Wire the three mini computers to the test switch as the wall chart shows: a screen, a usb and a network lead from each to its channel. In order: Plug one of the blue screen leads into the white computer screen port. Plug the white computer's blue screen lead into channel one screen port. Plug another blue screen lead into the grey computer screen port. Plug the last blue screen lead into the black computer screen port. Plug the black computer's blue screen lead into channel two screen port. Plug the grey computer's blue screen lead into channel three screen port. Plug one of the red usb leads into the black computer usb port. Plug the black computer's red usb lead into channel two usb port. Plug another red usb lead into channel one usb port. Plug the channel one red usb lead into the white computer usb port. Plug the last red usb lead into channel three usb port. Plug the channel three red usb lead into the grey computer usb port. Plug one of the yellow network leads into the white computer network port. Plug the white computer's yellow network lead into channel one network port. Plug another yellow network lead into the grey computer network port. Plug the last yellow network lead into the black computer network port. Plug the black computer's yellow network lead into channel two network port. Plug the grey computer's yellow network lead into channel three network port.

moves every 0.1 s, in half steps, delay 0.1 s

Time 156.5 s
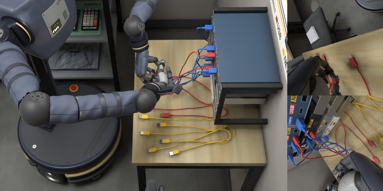C557 R510797471499503600548587498012t515528624i515565625m506543574r490540566l479539559e424752405 L505831488577562484559442557005t518467606i518440608m507455562r490457556l478458551e512766578

R496554516487468482500 L493486504517530486500e498464487
R496554516487468482500 L493486504520530486500
R494554514487468482500 L492486503520528486500
R494554514487468482500 L493486501517528486500
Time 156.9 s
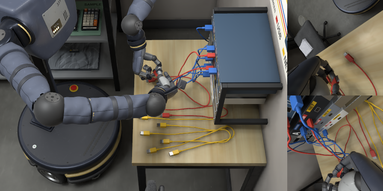C557 R508809474475514596559581503012t515528624i515565625m506543574r490540566l479539559e431759408 L503828489579556475562429535005t518467606i518440608m507455562r490457556l478458551e511759574

R493552516487470485500 L494486503517528486500
R496542516490474487500 L496488504514522489500
R497530511493482490500e520508517 L497492503510516493500
R499516504494490494500 L497496500507508496500
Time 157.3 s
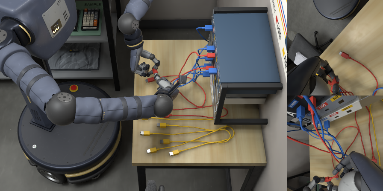C557 R506820477458525587566574510012t515528624i515565625m506543574r490540566l479539559e436763413 L502826489578552467559421515005t518467606i518440608m507455562r490457556l478458551e511754572

hold
L500500500500500500500
hold
hold
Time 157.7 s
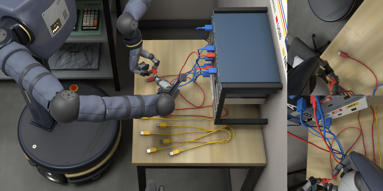C557 R506821477456528586567573511012t515528624i515565625m506543574r490540566l479539559e437763413 L502825489578552466559420512005t518467606i518440608m507455562r490457556l478458551e511754572

L499500501
R499500501
R494502511499498496500
R490504521497494494500
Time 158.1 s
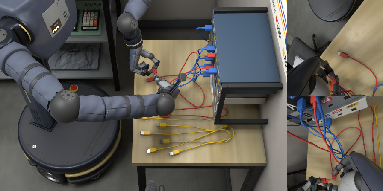C557 R506821478456528585568573511012t515528624i515565625m506543574r490540566l479539559e437763413 L502825489578552466559420513005t518467606i518440608m507455562r490457556l478458551e511754572

R488504533496492493500
R486506537496494493500t500504500i500496500 L500500500
R486508531i500495500
R487508521499498499500t500504500i500495500
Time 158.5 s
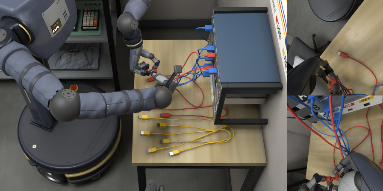C557 R503823485454532583571570512008t515530624i515563626m506543574r490540566l479539559e437762414 L502825489578552466559420513005t518467606i518440608m507455562r490457556l478458551e511754572

R492506511t500504500i500494500
R496502507501500501500i501495500 Lt501494497i502507496
Rt500503500i501494500 Lt501493497i502509496
Rt500504500i500499499 Lt501491496i502510495
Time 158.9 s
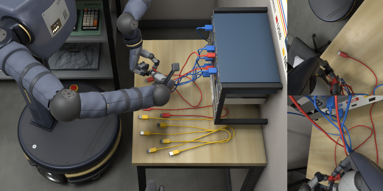C557 R502824486454532583570570512001t515534624i516558626m506544574r490540566l479539559e438762414 L502825489578552466559420512005t518467606i519440608m507455562r490457556l478458551e511754572

R499498501501502499500t500504500i500499499 Lt500490495i501511494
Rt500504500 Lt501489495i502512494
R499500501501502501500t500505498i501493498 Lt501487494i503513493
Rt502517493i504480492m500500498r500500498l500501498 Lt501490495i502510495
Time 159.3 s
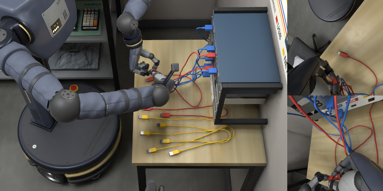C557 R502824486455532583571570512000t515537624i516558626m506544574r490540566l479539559e437762413 L502825489578552466559420513004t518467606i521441608m507455562r490457556l478458551e511754572

Rt504528486i506468484m500500497r500500497l501500497 Lt500497499i499504498
R500498500t505531484i506466481m500500497 Lt500501500i496499500
Rm500500497r500500497l501501498 L500500500499502499500t500503501i498497500
Rm500500497r500500497l501500498 Lt500504500i499496500
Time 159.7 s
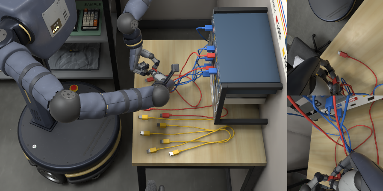C557 R502824486455531583570570512000t514539623i517556625m506544571r490540562l479540556e437763413 L502825489578551465558420513007t518469607i518439608m507455562r490457556l478458551e511754572

Rm500500497l500500498 Lt500505502i499495500
Rm500500497r500500497l500500498 L499500501t500506501i499493500m500501505r500502504l500501501
L487494504t500504500m500501506r500501504l501502505
Rt505531485i506467482m500500497r500501497l500501498 L476484510t499502499m500499507r500502507l500501504
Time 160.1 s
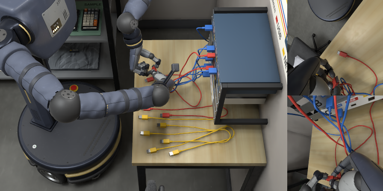C557 R502824486455531583570570512000t514539623i517556625m506544568r490540559l479540554e437763413 L500824489578552465559420513016t518475607i517432608m507456567r490459559l478460554e511754572

L465476516t499500499m500500506l500501503
L461472517m500500505r500500503l500500502
Rt506531484i507466481m500500497r500501498l500501498 L466478514501498501500m500501504r500500502
L477486509r500500502l501500502
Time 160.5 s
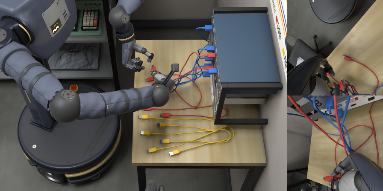C557 R502823486455531583570570512000t514539623i517556625m506544565r490541557l478541552e437763413 L493820493578552465559420513016t517475607i517431608m507456573r490459563l478460556e510751572

L490492504r500500502
Rt506532484m500501498r499502499 Lr500500502l500500502
Ll500500502
L500500500
hold
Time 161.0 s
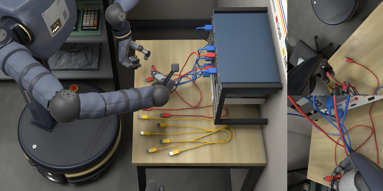C557 R502824486455531583570570512000t514539623i516556626m506546562r489543556l478541551e437763413 L492819493578552466559420513016t517475607i517431608m507456574r490459566l478460559e510750572

hold
hold
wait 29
R503494500504506501500 L500502500496494501500
R509490503510514504500 L500506500492488506500
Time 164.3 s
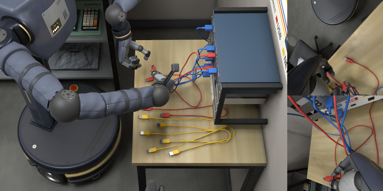C557 R502823486456530585570570511000t514539623i516556626m506546562r489543556l478541551e437763413 L492819493578552466559421514016t517475607i517431608m507456574r490459566l478460559e510750572

R513484504513524507500 L503510500487480510500
R516478507517530508500 L503514500485474513500
R518476507518532510500 L504514501483472514500
R517478508520532511500e484500487 L504514501482470513500
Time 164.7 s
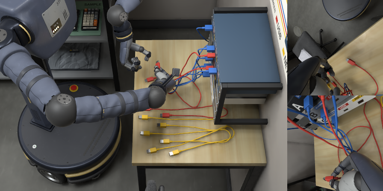C557 R507818488475516596567574505000t514539623i516556626m506546562r489543556l478541551e433764410 L493822493579557476562430536016t517475607i517431608m507456574r490459566l478460559e511755575

R518476510520532511500 L504514501482470513500
R517476508518532510500 L503514500482472513500
R517476508518532510500 L504514499482472513500e502522513
R516478510520532511500 L506514500482470513500
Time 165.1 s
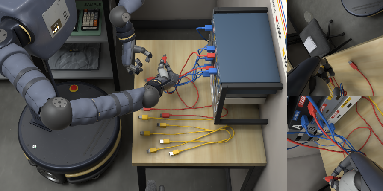C557 R511813490495502600562578501000t514539623i516556626m506546562r489543556l478541551e430764407 L494825494578561484558441555016t517475607i517431608m507456574r490459566l478460559e511761578

R518476510520532511500 L506514500483470514500
R517476511518532513500 L504514501483472514500
R517476511516532515500 L504514501482472513500
R517476511516530515500 L504514501482472513500
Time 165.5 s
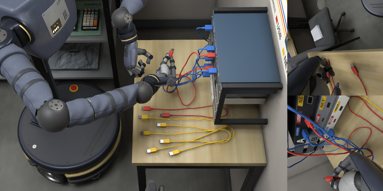C557 R516807492520490598554584498000t514539623i516556626m506546562r489543556l478541551e429763406 L495828494574567492549455574016t517475607i517431608m507456574r490459566l478460559e511768581

R518474513517528517500 L504514501482472513500
R517476511516528518500 L506512500482470513500
R517474511516528521500 L507514501482470513500
R517474514514528523500 L507514501483472511500
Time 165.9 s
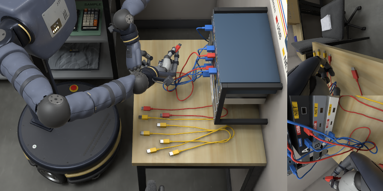C557 R520802494541483589542591498000t514539623i516556626m506546562r489543556l478541551e431757408 L496832494567574498535470589016t517475607i517431608m507456574r490459566l478460559e511775585

R517474514514528523500 L506514503483472511500
R517474514514526525500 L506514503482472513500
R518474513514526525500 L504514501482470513500
R520472514513526524500 L506512500482470513500
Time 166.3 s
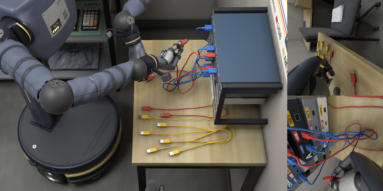C557 R525796497562483577525597502000t514539623i516556626m506546562r489543556l478541551e434746414 L497835495560580502517485597016t517475607i517431608m507456574r490459566l478460559e509782588

R520472514514526525500 L506514500482472513500
R518472513514526525500 L506514503482472513500e492524511
R521472513516526524500 L504512504487478510500
R526476511514526523500 L503506503490484507500
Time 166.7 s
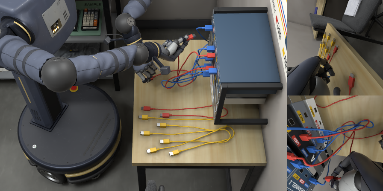C557 R531790499580489560505599511000t513539623i516556626m506546562r489543556l478541551e437732424 L498838496551586503497498600016t517475607i517431608m507456574r490459566l478460559e508788590

R534482508513528521500 L503502500
R540486508514530520500
R538494507513524515500
R531498503507518510500
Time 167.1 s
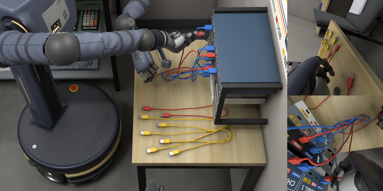C557 R539788500590495544496598519000t513539623i516556626m506546562r489543556l478541551e441724438 L498838496550586503494500600016t517475607i517431608m507456574r490459566l478460559e507789591

R517498500503510506500 L499500499
hold
hold
hold
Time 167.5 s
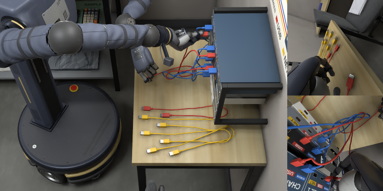C557 R541788500592497540495598521000t513539623i516556626m506546562r489543556l478541551e441722441 L498838495550586503494500600016t517475607i517431608m507456574r490459566l478460559e507789591

hold
R507502501
R513502501500500503500
R514502500
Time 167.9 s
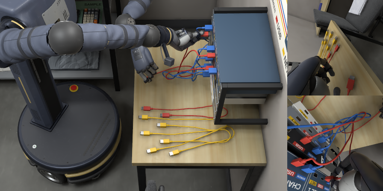C557 R543788500592498540493598520000t513539623i516556626m506546562r489543556l478541551e442722443 L498838495550586503494500600016t517475607i517431608m507456574r490459566l478460559e507789591

R513498498
R510500499
R511500497501500501500
hold
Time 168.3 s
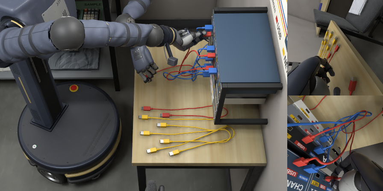C557 R544788500591498541493597521000t513539623i516556626m506546562r489543556l478541551e443722445 L498838495550586503495500600016t517475607i517431608m507456574r490459566l478460559e507789591

hold
hold
R507498499
R510496499504500499500
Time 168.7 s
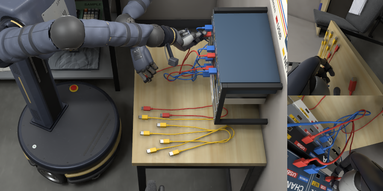C557 R544788500591498541492597521000t512539623i516556626m506546562r489543556l478541551e443721446 L498838495550586503495500600016t517475607i517431608m507456574r490459566l478460559e507789591

R513494496507500499500
R518496496
R524496496501502499500
R527496496
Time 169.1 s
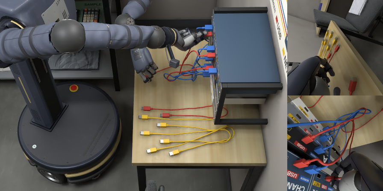C557 R545788500591497541492597524000t512540623i516556626m506546562r489543556l478541551e444723444 L497838495551586503494500600016t517475607i517431608m507456574r490459566l478460559e507789591

R528496494
R523496497
hold
hold
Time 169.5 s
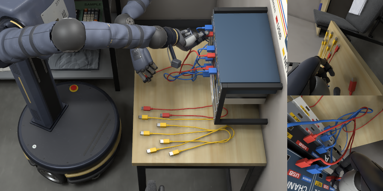C557 R546788500591497541492597524000t512540623i516556626m506546562r489543556l478541551e444723445 L497838495551586503495500600016t517475607i517431608m507456574r490459566l478460559e507789591

R514496497 L504504501499492501500t500496500i500504500
R506496500 L501504504499484501500t500496499i500504499r500500499
R500496500 L497506506501476501500t500497500i500503500r500501500
R494496500t506530485i507466481m500499500 L492506509501468501500t501497498i501504498r500500499
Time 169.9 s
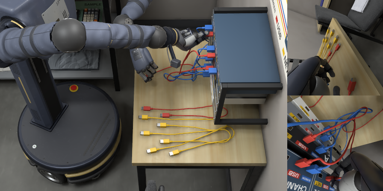C557 R546788500591497540492597524000t513539623i516556626m506546562r489543556l478541551e444723444 L497839496549587508484500599011t517472606i517435608m507456574r490460566l478460559e507791588

Rt505519492i505477489m500499503r500499502l500499501 L489506509499464501500t501500500i500501500r500500501
Rt503496500i501500498r500499503l501498505 L489504509500464500500t500499499i500503499r500500499
R497496500500502500500t502480502i499517500m500497508r500498508l501497506 L492506509500466500500t500501501i500498501r500500501
Rt502477502i499520500m500499510r500499505l501499507 L492512509500468500500
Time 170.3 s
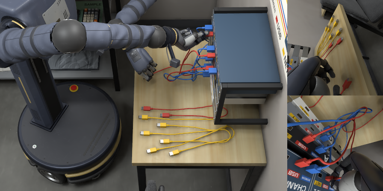C557 R546788500592497540493597524002t514535624i516560625m506544566r490542560l479539555e443723444 L495840499545587520459501591009t518470606i518437607m507456574r490460566l478460559e506797581

Rt501481501i499520500m500500509 L494530506500478500500e493520479
R496502501t500493500i499508500m500502506r500500502 L497542503
R480502500497498497500i500501500m500501504 L499538501
R460500497494496494500i500498500m500501503r500500502l500500501 L499528501t500496500i500504500
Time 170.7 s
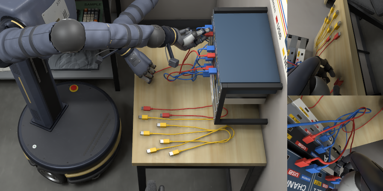C557 R542788500591496540494597523028t515517625i515577626m506544576r490541564l479539559e443723442 L494848500542587524450501587010t518471606i518435608m507456574r490460567l478460559e504801578

R443496495494492492500i500498500r500500502 L499514499500500500500t500495500i500505500
R433494493493490490500m500500499e467516431 Li500505500
R435496492491488489500i500499500m500500498r500499501e465524430 L499500499501500499500i501505500
R441500492491488486500t500505500i500496500m500499497e470530434 L500500500i501505500
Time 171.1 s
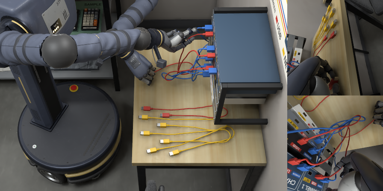C557 R530787498588493546499598518027t515518625i515576626m506544576r490541566l478539560e436726429 L494849500543587524450500587003t518466606i518440608m507456574r490460567l478460559e504802578

R453500493493490479500t500506500i500495500 L500500500501500499500t500499500i501505500
R466502495493492473500t500506500i500495500 Lt500498500i500505500
R479504493493492470500t500506500i500495500 L500500500501500499500t500501500i500501500
R487504493491492466500t500505500i500495500 Lt501496497i501504497m500500499r500500498l500500499
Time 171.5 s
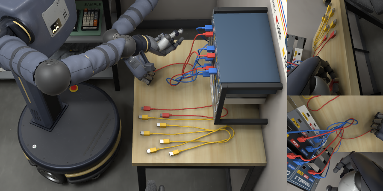C557 R522787497582480553516598512018t515524625i515570626m506543574r490540566l478539560e432739416 L494849500543587525450500587000t517466607i519444608m507456574r490460567l478460559e504802578

R490506493493492465500t501509498i501491498m500500499l501500499 L500500500501500499500t501491494i502508494m500500497r500500497l500500497
R490506493493492465500t500502500i500497500m500501500l501500500 L500498500t501489494i502509494l501500497
R489504492490490468500 L500482500499506499500t500494497i500505497m500500497r500500497
R489502492488488472500m500500501 L499466501496516501500t501496498i500504498m500500497r500500497l501499498
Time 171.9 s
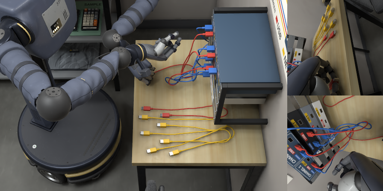C557 R520787496572464560539592508011t515529625i516565625m507544574r490540566l479539559e430757408 L494848500544586524451500587000t518465605i520445607m507456571r490460563l479460557e504802578

R490502493487486476500t500499500 L500460503496524504500m500500497l501500498
R490502493484484479500 L500462503496530504500m500500497r500500497l500500498
R491502492481482482500 L500470503494534503500t501495498i501506498m500500497r500500497l500500498
R490502490480482486500 L500480503494538503500e502464555
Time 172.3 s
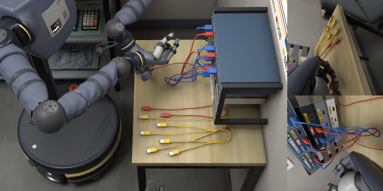C557 R517787495558461572553585503012t515528625i515566626m507543574r490540566l479539560e425763404 L494840499546588512471503596000t518465606i519445607m507456567r490460560l479460554e506795587

R490500490479480490500 L501486501494538503500t501494498m500500497r500499497l500499498e500462557
R490498490476480493500 L501486501494538503500m500500497l500499498
R490496493475478497500 L501484501494538503500t501492496i501507496
R493496493473476499500 L500484500494538503500t501491495i501508495m500499498r499499499l500499499
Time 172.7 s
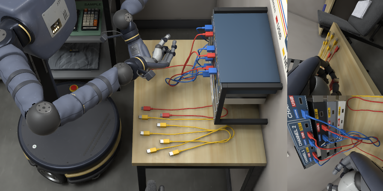C557 R514788493544472585557582497012t515528625i515566626m507543574r490540566l479539560e422758402 L494837499546589495499506600000t518465606i519445608m507456564r490459557l478459552e506787599

R491498492473476499500 L501486501494538503500t501489494i501509494
R490502490472478497500 L501488501496540504500t501488494i502511494
R487508490472478495500 L503486500496540504500t501487493i502512493r500499499
R487516490474476492500 L503484500493538504500
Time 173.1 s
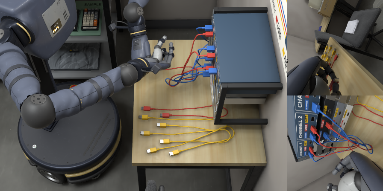C557 R511789491526492596561578490012t515528625i515566626m507543574r490540566l479539560e421751403 L494834499539589478531510594000t518465606i520446608m507455562r490458556l478458551e504780607

R486524489477476489500 L503486500493538504500r500499499
R487530487479476485500 L501486499496538504500
R486532489480476483500 L501486499496536504500
R486534489483478483500 L503488500494532503500
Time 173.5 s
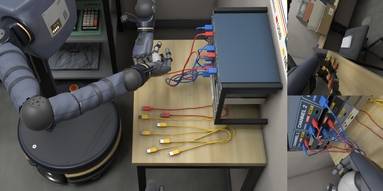C557 R508795489510504599570571490012t515528625i515566626m507543574r490540566l479539560e420756402 L494831498530589466553514584000t518465606i521446608m507455562r490457556l478458551e504769609

R484536490484478482500 L506488500496532501500e501494501
R483538489484476479500 L504486499496536501500t501491495i499508494
R483540489484476479500 L501486499496540504500t501495497i498505496r500499499l500500499
R483542489481476479500 L501486499493540504500t502493497i500506496
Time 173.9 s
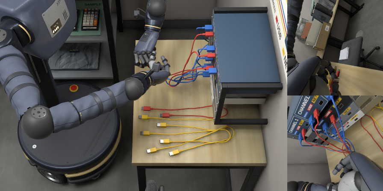C557 R504804487494516599581558495012t515528625i515566626m507543574r490540566l479539560e419765400 L495828498519588457572518568000t517465606i519445608m507455562r490457556l478458551e504771610

R482542487481476479500e500524497 L500486497493540504500t502491496i502508495r500499500
R482540487481474479500 L501484499494540503500t502490495i502509495
R484536490484478482500 L501484499494538503500t501489494i501510494
R487526493489484486500 L503486497494538503500t501490495i501509494e511510469
